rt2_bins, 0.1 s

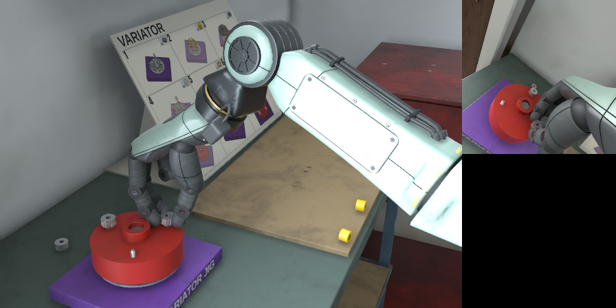R 611 -54 891, 0 -1 -100, 100 6 0, 10, tips 20 42 148, 31 72 149, 8 71 149, -13 49 71. Camera 237 451 1278, 44 -79 -43, -88 -48 0

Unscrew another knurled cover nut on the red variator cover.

0 128 128 128 129 129 118 232 127 127 127 128 128 128 128 128 128 128 128 128
